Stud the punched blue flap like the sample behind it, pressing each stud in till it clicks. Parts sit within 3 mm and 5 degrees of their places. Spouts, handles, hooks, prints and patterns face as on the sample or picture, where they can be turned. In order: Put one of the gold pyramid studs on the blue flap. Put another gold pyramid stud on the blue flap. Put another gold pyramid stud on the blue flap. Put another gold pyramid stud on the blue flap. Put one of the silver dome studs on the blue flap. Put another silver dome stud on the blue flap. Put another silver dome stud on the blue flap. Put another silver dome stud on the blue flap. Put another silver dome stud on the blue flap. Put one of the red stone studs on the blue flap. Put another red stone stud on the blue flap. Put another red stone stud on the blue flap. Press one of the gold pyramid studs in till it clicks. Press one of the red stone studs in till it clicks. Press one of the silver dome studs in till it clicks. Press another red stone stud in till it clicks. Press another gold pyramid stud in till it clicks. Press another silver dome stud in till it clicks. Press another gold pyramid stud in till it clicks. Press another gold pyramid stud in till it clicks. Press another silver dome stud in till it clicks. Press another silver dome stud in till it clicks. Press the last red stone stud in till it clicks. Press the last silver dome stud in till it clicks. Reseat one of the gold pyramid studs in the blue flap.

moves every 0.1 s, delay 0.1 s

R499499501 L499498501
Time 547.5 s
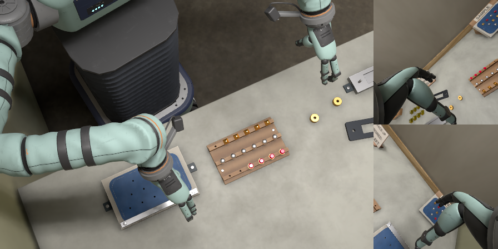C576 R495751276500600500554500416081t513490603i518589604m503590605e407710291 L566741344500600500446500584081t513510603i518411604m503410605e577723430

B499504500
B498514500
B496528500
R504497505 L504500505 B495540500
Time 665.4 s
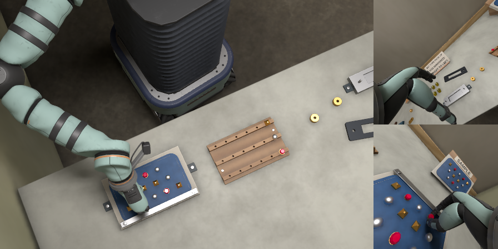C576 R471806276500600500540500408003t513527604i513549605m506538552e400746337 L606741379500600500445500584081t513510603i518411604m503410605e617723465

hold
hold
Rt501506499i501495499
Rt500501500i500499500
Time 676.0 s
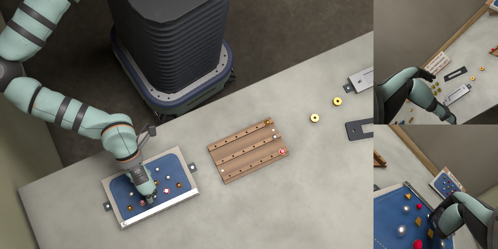C576 R477805281511597476540474412000t518537567i515540605m505537563e397753342 L606741380500600500445500584081t513510603i518411604m503410605e618723465

R500502499
R500497499
R501492501
R507490505i500501500
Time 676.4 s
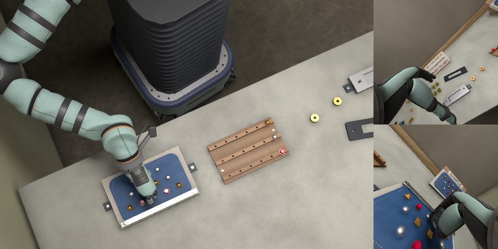C576 R477805281510597478540476412000t518537567i515540604m505537563e397751341 L606742379500600500445500584081t513510603i518411604m503410605e618723465

R513491509
R516496510i500499500
R516501508
R510503505
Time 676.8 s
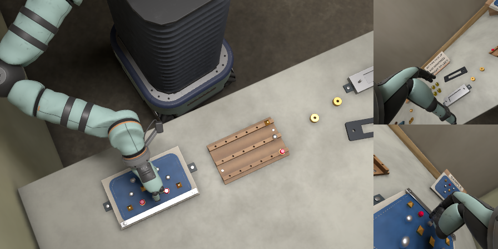C576 R482802284510597478540476412000t518537567i515541605m505537563e399752340 L606741379500600500445500584081t513510603i518411604m503410605e617723465

R503503502
R500503501
R499505501
R499508501
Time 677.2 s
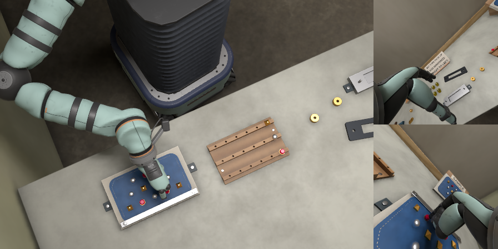C576 R485804285510597478540476412000t518537567i515540605m505537563e401755339 L606741379500600500445500584081t513510603i518411604m503410605e617723465

R499510501
R499513501i500501500
R499515500
R499515499i500501500
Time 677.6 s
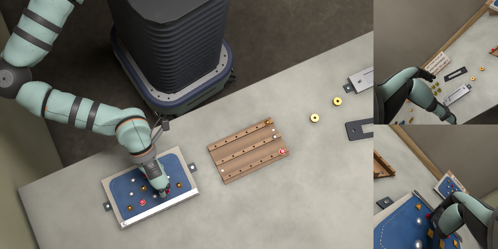C576 R485805285511597477540474412000t518537567i514540605m505537563e401756340 L606741380500600500445500584081t513510603i518411604m503410605e617723465

R498515499
hold
hold
R499508500
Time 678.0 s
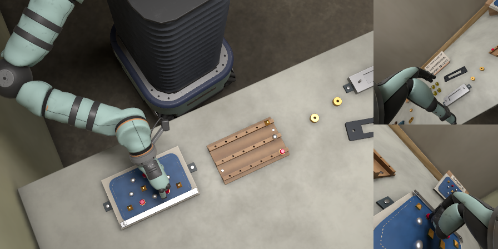C576 R485806285511597476540474412000t518537567i515540604m505537563e401757340 L606741380500600500445500584081t513510603i518411604m503410605e617723465

R499501500
R499496500i500502501
R501491501
R507489505i499502501
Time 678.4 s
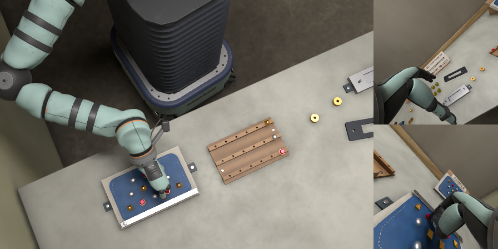C576 R485805284510597478540476412000t518537567i515540605m505537563e401756339 L606742379500600500445500584081t513510603i518411604m503410605e618723465

R513491509i500499500
R515496509
R515500507
R510502505
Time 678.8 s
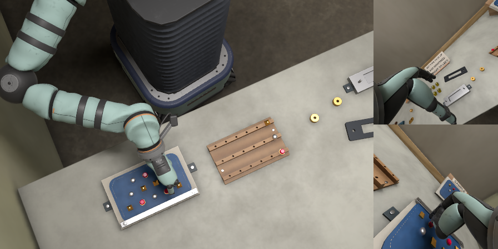C576 R491803287510597478540476412000t518537567i515540604m505537563e404757338 L606741380500600500445500584081t513510603i518411604m503410605e617723465

R504502503
R500503501
R499505501
R499508501
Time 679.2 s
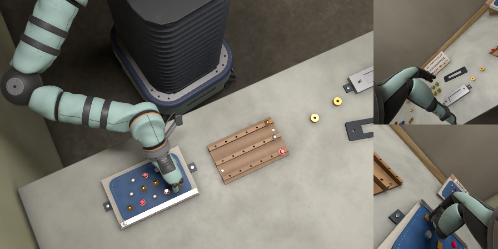C576 R493804288510597478540476412000t518537567i515539604m505537563e406759337 L606741379500600500445500584081t513510603i518411604m503410605e617723465

R499511501
R499512500e502504500
R499510499i499503501
R499507498
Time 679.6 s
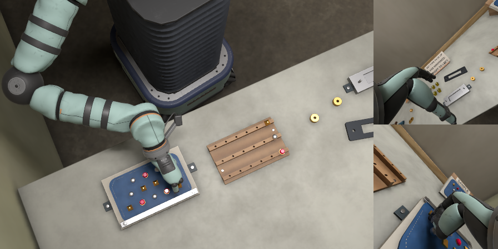C576 R493808289511597478540475412000t518536568i515535603m505537563e406761338 L606741380500600500445500584081t513510603i518411604m503410605e617723465

Ri499505502
hold
Ri499507502
R499506499
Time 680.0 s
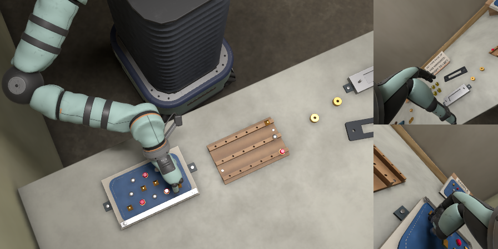C576 R493808288511597478540475412000t518536568i516534602m505537563e407761338 L606741380500600500445500584081t513510603i518411604m503410605e617723465

R499502499i498509503
R499497499i498509503
R499486499i498510503
R499477499
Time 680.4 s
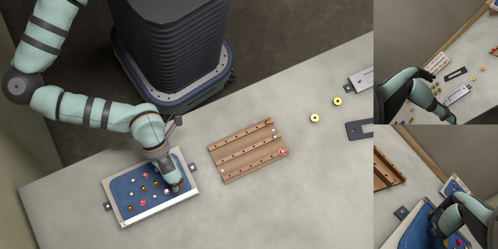C576 R493807289510597479541476412000t518536568i515535603m505537563e406761338 L606742379500600500445500584081t513510603i518411604m503410605e618723465

R499481500
R499490501i500502501
Ri500499500
Ri500499500
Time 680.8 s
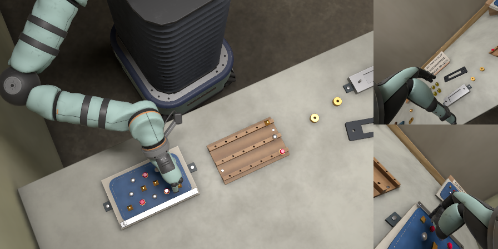C576 R492801288510597478540476412000t518537567i514541605m505537563e406757337 L606741379500600500445500584081t513510603i518411604m503410605e617723465

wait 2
R499498501
R499499501
R500503501
R501507500
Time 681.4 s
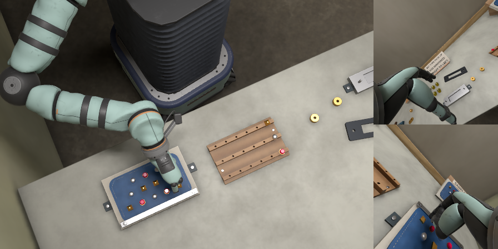C576 R492801288510597478540476412000t518537567i514540605m505537563e406757337 L606741379500600500445500584081t513510603i518411604m503410605e617723465

R500506500
R499503500
R499503501
R499505501
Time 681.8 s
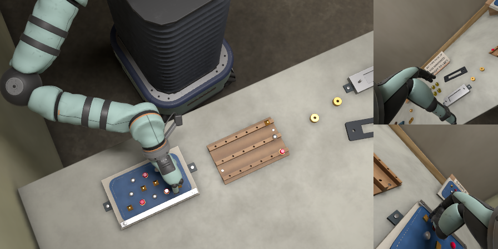C576 R493804288510597478541476412000t518537567i514540605m505537563e406759337 L606741379500600500445500584081t513510603i518411604m503410605e617723465

R499508501
R499511501
R499514500
R499517499501499501500
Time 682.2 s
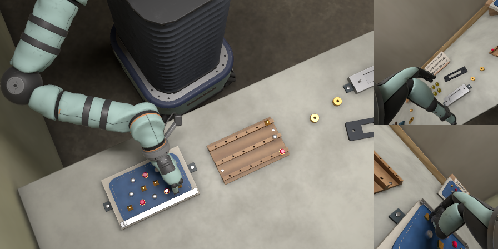C576 R492805288511597477540475412000t518537567i514540605m505537563e406760338 L606741380500600500445500584081t513510603i518411604m503410605e617723465

hold
R499516499
hold
hold
R499509500
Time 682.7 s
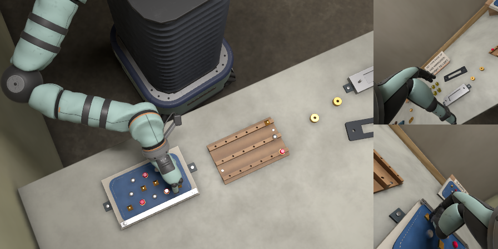C576 R493805288511596476541474413000t518537567i514540605m505537563e406761338 L606741380500600500445500584081t513510603i518411604m503410605e618723465

R499503500
R500497499
R499492501
R493490507
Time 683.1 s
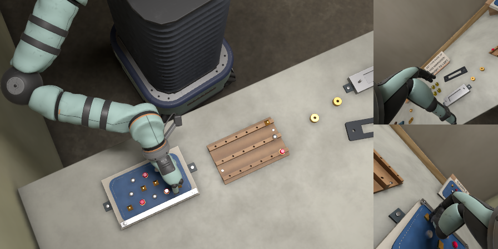C576 R493805288510597478541476412000t518537567i515539604m505537563e406760337 L606742379500600500445500584081t513510603i518411604m503410605e618723465

R487491513
R485496514e487489505
R485500512
R490502507
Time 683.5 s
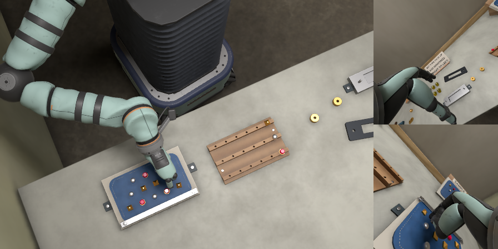C576 R488802291510597478541475412000t518537567i514540605m505537563e401756339 L606741380500600500445500584081t513510603i518411604m503410605e617723465

R496503503
R499504501
R500505501
R499507501
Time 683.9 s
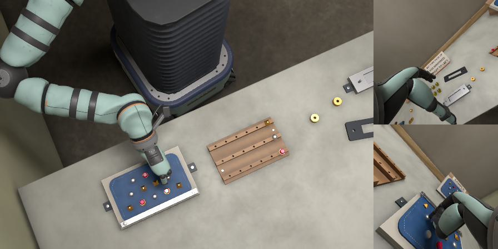C576 R486804293510597478541476412000t518537567i514540605m505537563e399755340 L606741379500600500445500584081t513510603i518411604m503410605e617723465

R499509501
R499512501
R499514500
R499514499
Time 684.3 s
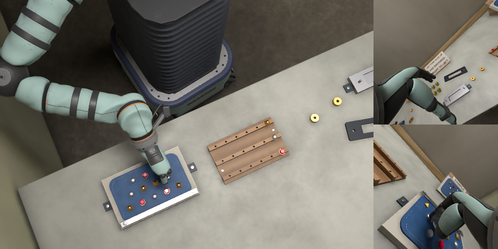C576 R486805294511597477541474413000t518537567i514541605m505537563e399756341 L606741380500600500445500584081t513510603i518411604m503410605e617723465

R499514499
hold
hold
R499508499i500499500
R499502500
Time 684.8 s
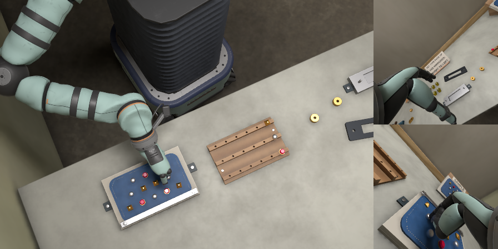C576 R486805293511597476541474413000t518537567i514541605m505537563e399757341 L606741380500600500445500584081t513510603i518411604m503410605e618723465

R500496500
R499492500
R492490498
R485491496
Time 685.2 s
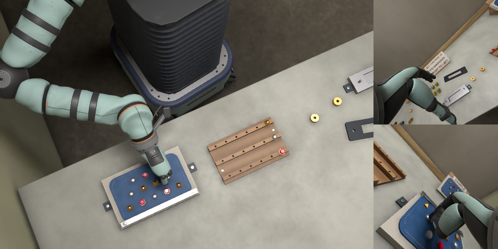C576 R486804293510597478541476412000t518537567i515539604m505537563e399755340 L606742379500600500445500584081t513510603i518411604m503410605e618723465

R483496495
R484501494
R490502495
R496502498
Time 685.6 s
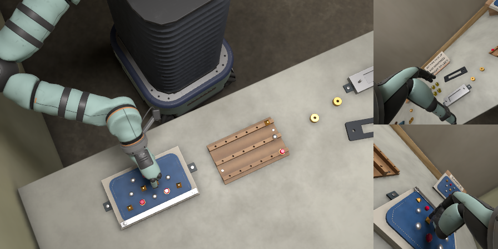C576 R479803290510597478541476412000t518537567i515539604m505537563e395750342 L606741380500600500445500584081t513510603i518411604m503410605e617723465

R498503500
R499505501
R499507502
R499509501
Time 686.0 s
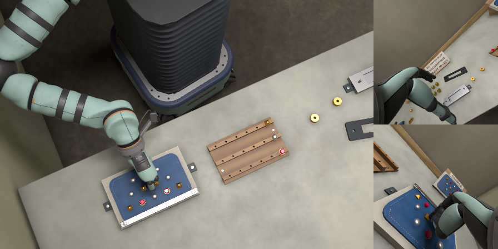C576 R478805289510597478541476412000t518537567i515539604m505537563e394751343 L606741379500600500445500584081t513510603i518411604m503410605e617723465

R499512501i500502501
R499515500
hold
hold
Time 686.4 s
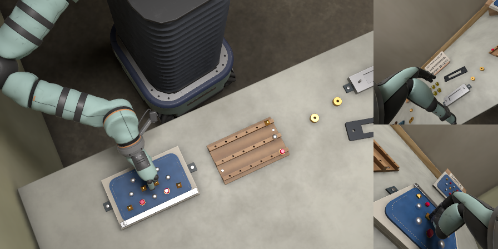C576 R478805290511597476541474413000t518537567i514540605m505537563e394752343 L606741380500600500445500584081t513510603i518411604m503410605e617723465

hold
hold
R499508500
R500502500
R500497500
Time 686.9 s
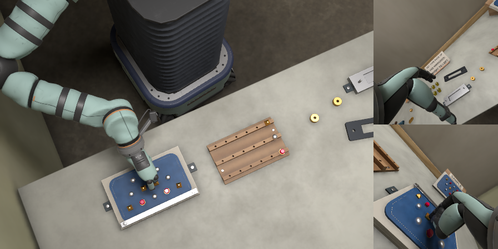C576 R478805290511597477541474413000t518537567i515541605m505537563e394752343 L606741380500600500445500584081t513510603i518411604m503410605e618723465

R499492500
R493490498
R486491496i499500500
R483496495i500499500e494486503
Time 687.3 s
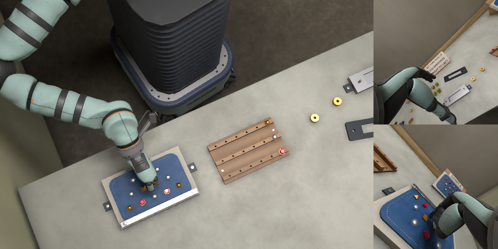C576 R477803289510597478541476412000t518537567i515541605m505537563e394749343 L606741379500600500445500584081t513510603i518411604m503410605e617723465

R484501494
R489502496
R495502499
R499503500
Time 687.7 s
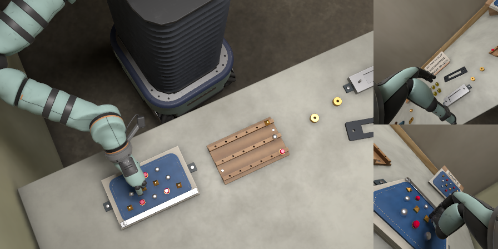C576 R471803286510597478541476412000t518537567i515540605m505537563e391744345 L606741379500600500445500584081t513510603i518411604m503410605e617723465

R500505501
R499508501
R499510501
R498513501
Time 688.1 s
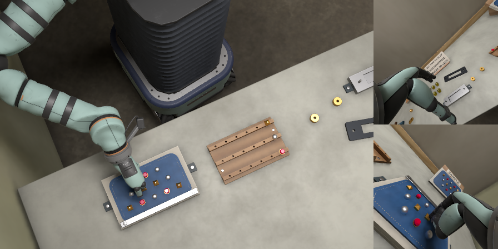C576 R470805286510597478541475412000t518537567i515540605m505537563e391746345 L606741379500600500445500584081t513510603i518411604m503410605e617723465

R498515500
R498515499
hold
hold
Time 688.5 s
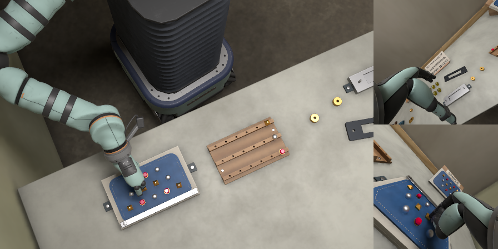C576 R470805286511597476541474413000t518537567i514541605m505537563e391747345 L606741380500600500445500584081t513510603i518411604m503410605e618723465

Ri500498499
hold
R499508500
R499502500i500499500
R499497500i500499500
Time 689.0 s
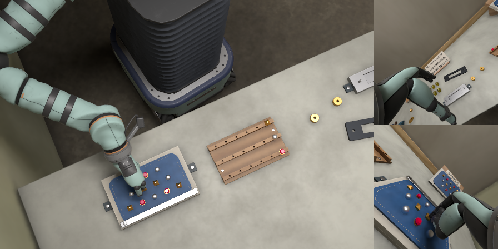C576 R470805286511597477541474413000t518537567i514542605m505537563e391747345 L606742380500600500445500584081t513510603i518411604m503410605e618723465

R498492501i500499500
R493490499i500498499
R486492496i500499500
R483496494
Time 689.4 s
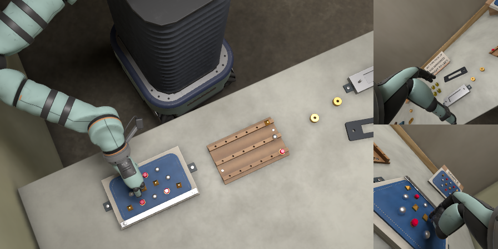C576 R469803285510597478541476412000t518537567i515540604m505537563e390743345 L606741379500600500445500584081t513510603i518411604m503410605e618723465

R484500494
R490502496
R496502499
R498503501
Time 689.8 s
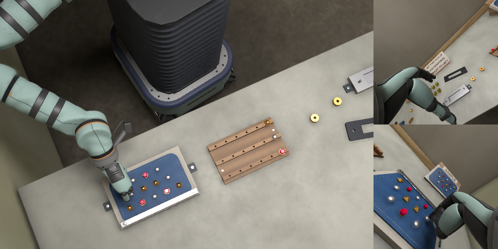C576 R463803283510597478541476412000t518537567i514540605m505537563e388740347 L606741379500600500445500584081t513510603i518411604m503410605e617723465

R499505501
R499508501
R499510501
R499513501i500501500
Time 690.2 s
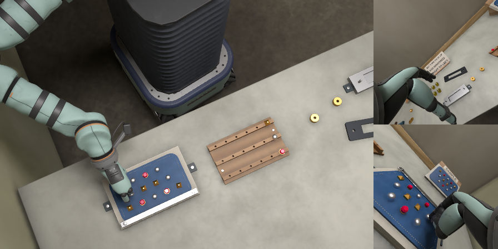C576 R463805282510597478541475412000t518537567i515540604m505537563e388741347 L606741379500600500445500584081t513510603i518411604m503410605e617723465

R498515500
R498515499
Ri500502501
hold
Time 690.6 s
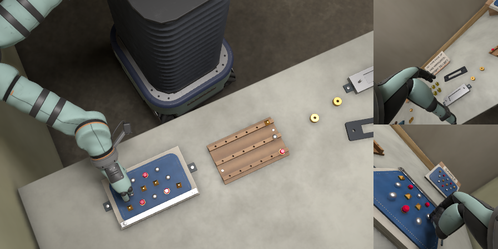C576 R463805283511597476541474413000t518537567i514541604m505537563e388743347 L606741380500600500445500584081t513510603i518411604m503410605e618723465

Ri500502501
Ri500499500
R499508499
R499502499
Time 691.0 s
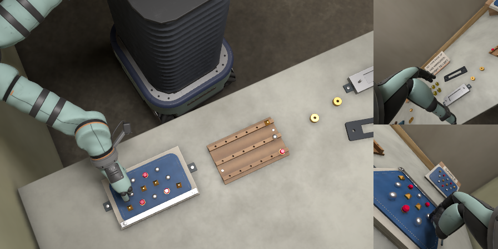C576 R463805283511597476541474413000t518537567i514540605m505537563e388743347 L606741380500600500445500584081t513510603i518411604m503410605e618723465

R500497500
R500492503
R500490510i500501500
R501491518
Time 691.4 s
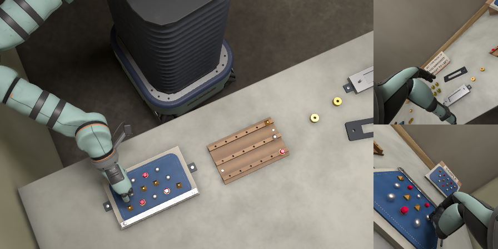C576 R463804282510597478541476412000t518537567i515539604m505537563e388740347 L606742379500600500445500584081t513510603i518411604m503410605e618723465

R501496520
R501500518i500499500
R501502511
R500503505i500499500e501501499
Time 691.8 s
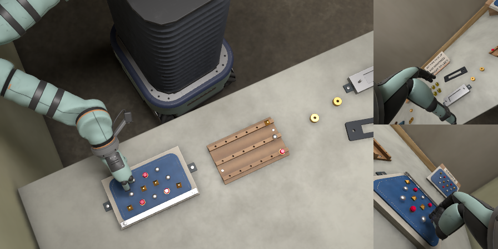C576 R463803290510597478541476412000t518537567i515540604m505537563e386738349 L606741380500600500445500584081t513510603i518411604m503410605e617723465

R500504502i500501500
R500505501
R499508501
R498510501
